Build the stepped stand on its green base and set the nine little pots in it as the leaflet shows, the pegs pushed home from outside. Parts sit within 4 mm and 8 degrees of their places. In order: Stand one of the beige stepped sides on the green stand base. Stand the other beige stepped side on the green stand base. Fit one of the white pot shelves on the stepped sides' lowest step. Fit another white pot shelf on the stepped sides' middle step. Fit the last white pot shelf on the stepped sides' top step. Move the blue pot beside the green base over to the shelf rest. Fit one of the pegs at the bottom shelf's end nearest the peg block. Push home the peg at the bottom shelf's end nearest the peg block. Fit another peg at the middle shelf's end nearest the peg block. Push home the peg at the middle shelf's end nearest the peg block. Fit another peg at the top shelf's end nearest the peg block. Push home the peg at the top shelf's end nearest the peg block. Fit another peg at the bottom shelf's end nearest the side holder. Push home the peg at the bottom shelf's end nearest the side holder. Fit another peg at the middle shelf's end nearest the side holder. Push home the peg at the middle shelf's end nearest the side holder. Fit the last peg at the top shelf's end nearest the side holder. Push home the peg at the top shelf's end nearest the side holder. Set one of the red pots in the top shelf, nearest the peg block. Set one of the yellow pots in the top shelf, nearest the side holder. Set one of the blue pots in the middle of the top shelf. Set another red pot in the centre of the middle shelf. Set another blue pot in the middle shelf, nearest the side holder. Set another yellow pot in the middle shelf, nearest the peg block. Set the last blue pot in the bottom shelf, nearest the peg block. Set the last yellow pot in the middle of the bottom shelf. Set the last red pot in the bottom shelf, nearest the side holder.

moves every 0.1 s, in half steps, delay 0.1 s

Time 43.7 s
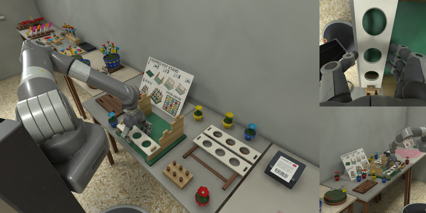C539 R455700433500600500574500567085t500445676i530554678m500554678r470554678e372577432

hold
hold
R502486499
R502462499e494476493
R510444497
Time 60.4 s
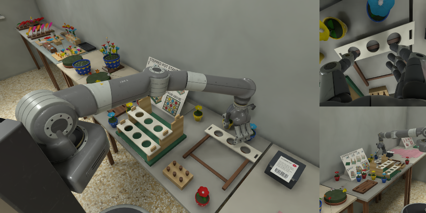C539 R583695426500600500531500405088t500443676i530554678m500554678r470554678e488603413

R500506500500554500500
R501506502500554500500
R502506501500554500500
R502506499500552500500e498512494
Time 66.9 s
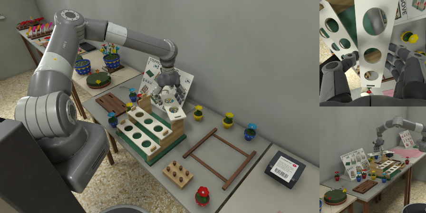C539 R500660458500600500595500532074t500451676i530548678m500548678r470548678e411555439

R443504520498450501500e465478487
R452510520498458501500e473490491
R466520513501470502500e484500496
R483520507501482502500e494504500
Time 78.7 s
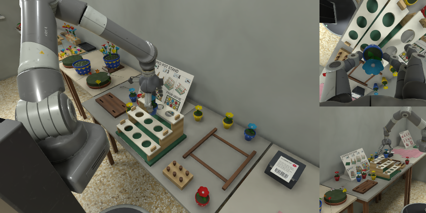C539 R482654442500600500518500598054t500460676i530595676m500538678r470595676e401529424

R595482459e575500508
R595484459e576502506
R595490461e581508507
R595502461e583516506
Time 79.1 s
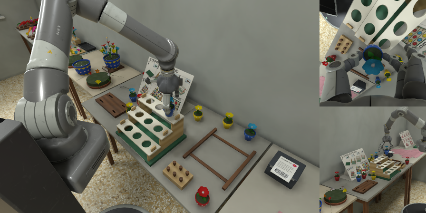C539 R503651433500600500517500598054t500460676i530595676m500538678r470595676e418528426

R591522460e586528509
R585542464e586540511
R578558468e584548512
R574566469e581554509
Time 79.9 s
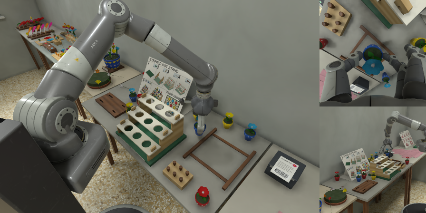C539 R540673418499600500517501598054t500460676i530595676m500538678r470595676e456547428

R571570472e572566484
R567568473e567562479
R556554476e553554481
R539538485
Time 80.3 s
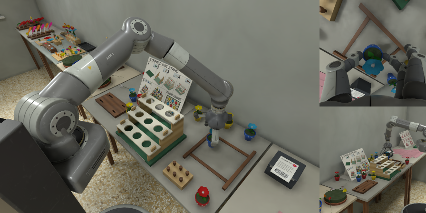C539 R555688411499600500517501598054t500460676i530595676m500538678r470595676e473562425

R519518495
hold
hold
hold
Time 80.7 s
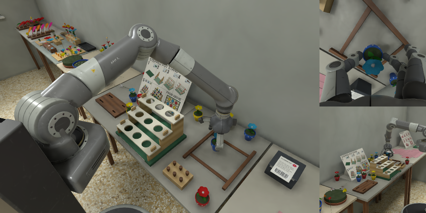C539 R559692410500600500517500598054t500460676i530595676m500538678r470595676e478567422

R500500500
hold
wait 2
R500520500
R502540499
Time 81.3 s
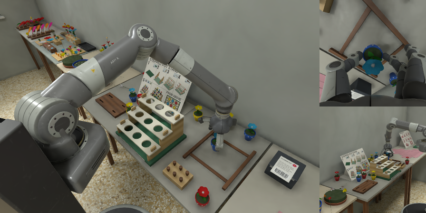C539 R559692410501600500517500598054t500460676i530595676m500538678r470595676e478567422

R501546498
R502540499
R500530500
R500520500
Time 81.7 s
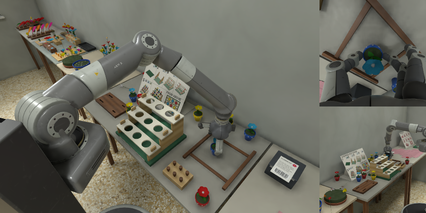C539 R559702410500600500518500598054t500460676i530595676m500538678r470595676e480573422

R500510500
hold
hold
hold
hold
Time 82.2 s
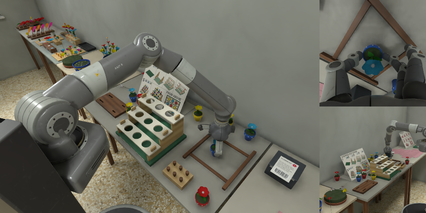C539 R559703410501600500517500598054t500460676i530595676m500538678r470595676e481575421

Rt500504500m500493499
R498500501t500499500m500499500
Rt500498500m500501500
R499498498t500497500m500503500e497504503
Rt500497500m500504500
R498494501m500503500
R499482502i500508496r500508496
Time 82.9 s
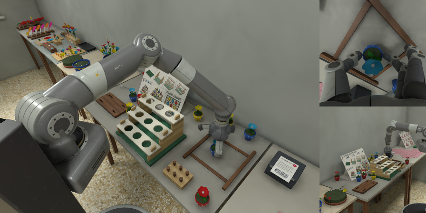C539 R559703409500600500517500598060t500457676i530595676m500541678r470595676e480575422

R500468500i500517491r500517491
R500454500i500517490r500517490
R500448500i500516490r500516489
R500452500i500512491r500512491e490474503
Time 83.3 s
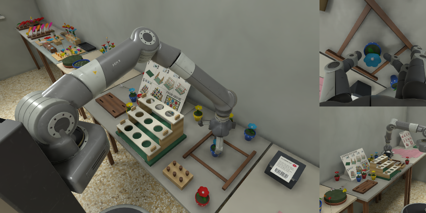C539 R559695410501600500517500598062t500456676i530611668m500542678r470611668e479570422

R499462498i500511491r500511491
R500480500i500508493r500507494
Rr500504496
hold
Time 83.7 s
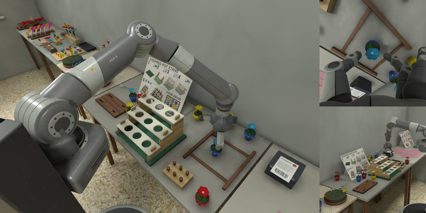C539 R559688410501600500517500598062t500456676i530623658m500542678r470623658e477565422

R500500500
R499494498t500504500m500496500
R495476495498504501500t500512500m500488500r500501500
R487458491494510500500
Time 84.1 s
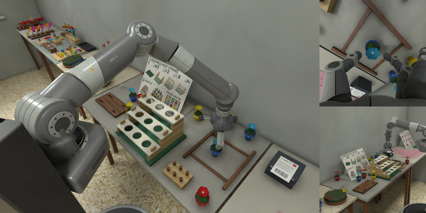C539 R559687409500600500518500598060t500457676i530624657m500540678r470624657e477565422

R469462479484524494500t500512500m500488500
R451478466475538490500t500502500m500498500e423514552
R444488462472542487500t500505499i500497503m500493499r500497502e414532557
R443490460471544485500t500505500i500501500m500496500r500499500e409542554
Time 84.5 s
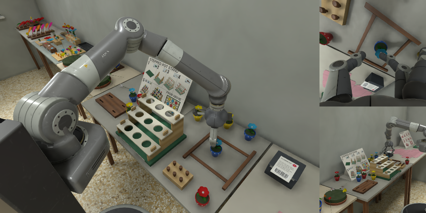C539 R551680404504599486539511591038t500468676i530624657m500529678r470625657e467562429

R445492457472544483500t500503499i500499501m500496499r500499500
R445494457471542479500t500502500i500501499m500499500r500502498
R443496460473542476500t500501500m500498500r500501499
R443500460475540476500t500504499i500499500m500494498r500499502
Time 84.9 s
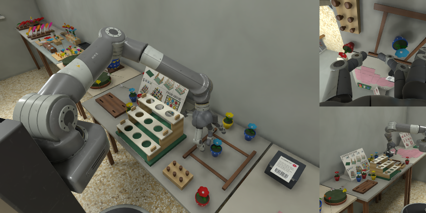C539 R539678394510593464569520570030t500471675i530623659m500525677r470624657e447572439

R443512458474538474500t500500501i500502498m500499500r500501500
R445528457473538470500t500503499i500501499m500496499r500498502e409614509
R446552461475536470500t500500501i500505496m500501501r500500499e413634495
R448570463479532470500m500503501r500501499
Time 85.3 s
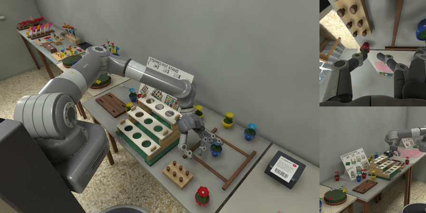C539 R526682384515581443590513542025t500473675i530620661m500521677r470623658e427592444

R460566468485526475500i500504496
R471552477489518482500
R487528489493508491500i500501499
hold
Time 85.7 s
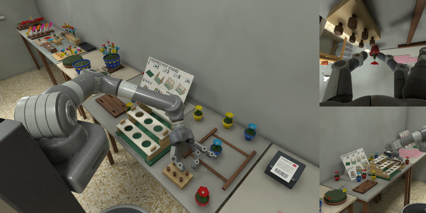C539 R518695378518571432597500525028t500473676i530624657m500524678r470625656e414615439

hold
R500500500
R498500501500500500500
hold
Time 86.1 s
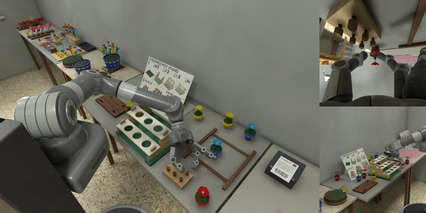C539 R518695378518571432597500525028t500473676i530625657m500524678r470625657e413616439

hold
hold
R498520501
R497540503e499528490
R499540502
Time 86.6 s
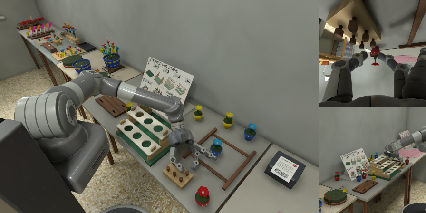C539 R518697378518571432597500525028t500473676i530625657m500524678r470625657e413617439

R501532502
R499518498
hold
R500500500
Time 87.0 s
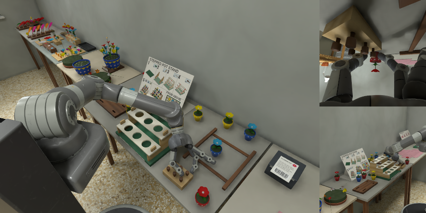C539 R518704378517571431597500525028t500473676i530625657m500524678r470625657e413622437

hold
Rt500505500m500497501
Rm500496501
Rt500506500m500495500
Rt500506500m500494500
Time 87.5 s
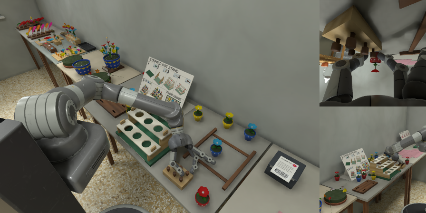C539 R518704378518571432597500525023t500476676i530625657m500523678r470625657e413622437

Rt500505500m500494500
Rt500505500m500494500
Rt500501500m500498500
Rt500506498i500497502m500491496r500497502
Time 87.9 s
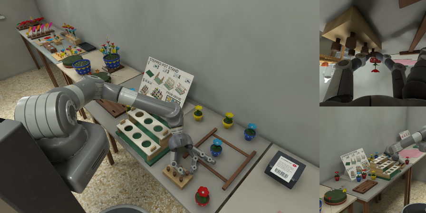C539 R518704378518571432597500525013t500481676i530625657m500518679r470625657e413621437

Rt500511495i500493506m500483492r500493506
Rt500515493i500493506m500477489r500493506
Ri500492506r500492506
R500496500i500492506r500492506
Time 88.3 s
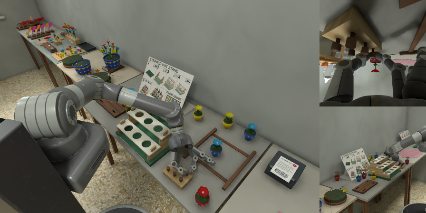C539 R518704378518571432597500525010t500482676i530620661m500516678r470620661e413622437

R500490500i500492506r500492506
R500480500i500492505r500492505
R500470500i500492505r500492505
R498456501502500501500i500492505r500492505
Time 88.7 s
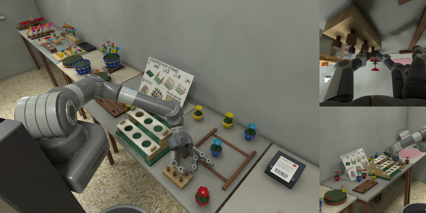C539 R518701378518571432597500525010t500483675i530609669m500516678r470609669e413619438

R497448503505500505500i500492505r500492505e500458515
R489446505516498514500i500492504r500492505e515424523
R483450507529494521500e535386528
R479466508534494526500e550380522
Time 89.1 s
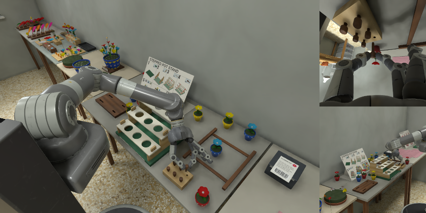C539 R516691379515576437596503526010t500483675i530600674m500516678r470601674e414608441

R477484508537494527500i500496501r500499500e569386510
R477496508539492529500e583390500
R477500508541492528500e596394486
R476504511545492527500r500498500e603402475
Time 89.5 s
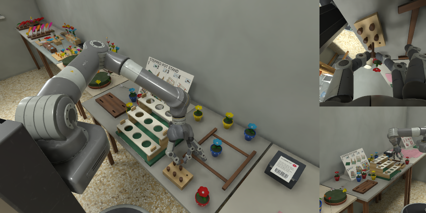C539 R511687382500592461593514535010t500483675i530595676m500516678r470597676e428583444

R475506509545490527500
R476506511546490525500
R475510509546490525500
R475510509546490525500
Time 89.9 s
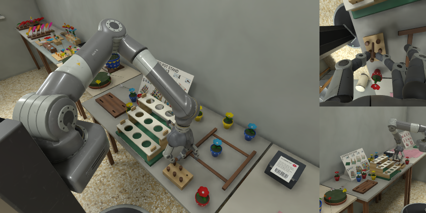C539 R505688385483598494586518547010t500483675i530594676m500516678r470595676e452563436

R475510509548490524500
R475512509548490522500e612490419
R475514509549492520500e607506414
R472514512549494520500
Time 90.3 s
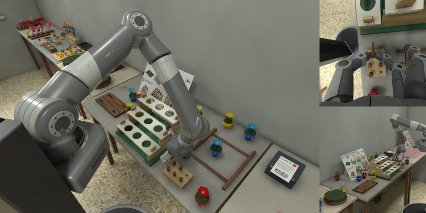C539 R499691388466590526579512560010t500483675i530594676m500516678r470595676e477556419

R472516512547494518500
R472526518533496514500
R473530522517498508500
R481520516
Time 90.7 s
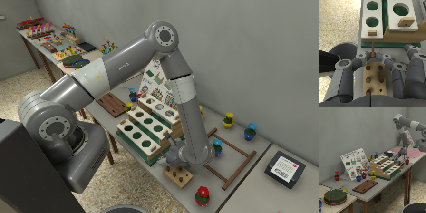C539 R494694392455573551575501566010t500483675i530594676m500516678r470595676e496561402

R493508504502500501500
hold
hold
hold
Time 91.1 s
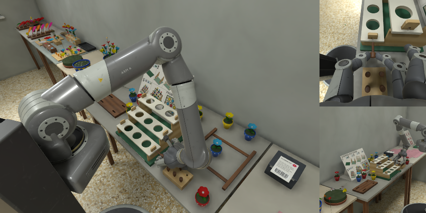C539 R491697394453570553575500566010t500483675i530594676m500516678r470595676e497564401

hold
hold
R493498504498500499500
R486496510498502499500
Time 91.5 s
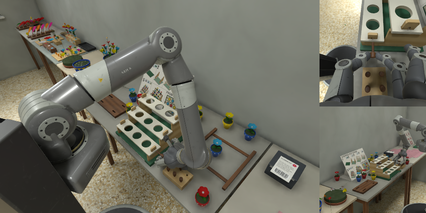C539 R491697394453570553575500566010t500483675i530594676m500516678r470595676e497564401

R487498512
R490502509
R493506506
R495508504
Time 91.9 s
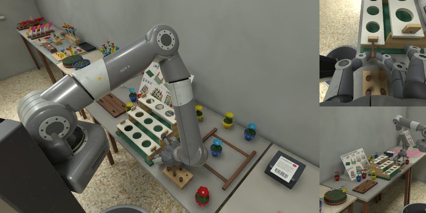C539 R489696396454571553576500565010t500483675i530594676m500516678r470595676e495562403

R497506505
R495502505
R495500505
R495498505e493500510
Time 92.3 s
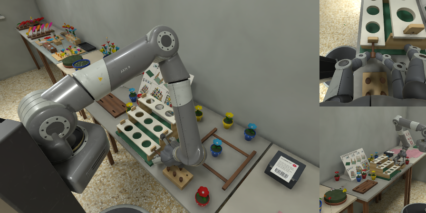C539 R488698397454571553576500565010t500483675i530594676m500516678r470595676e495563404

hold
hold
R498500501
hold
hold
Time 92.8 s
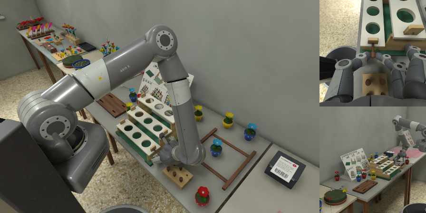C539 R487697398454571553576500565010t500483675i530594676m500516678r470595676e494563405

Rt500510496m500483493r500499501
Rt500503499m500494498r500499500
Rt500499500m500501500r500500499
Rt500498500m500502500r500501500
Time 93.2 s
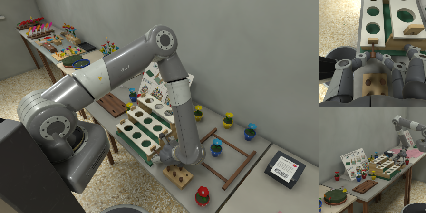C539 R487697398454571553576500565011t500482675i530594676m500517678r470594676e494563405

Rt500497500m500503500r500501500
Rt500496500m500504500
Rt500487500i500514493m500512500r500514493
Rt500480500i500517491m500519500r500520489
Rt500474500i500521488m500524500r500522486
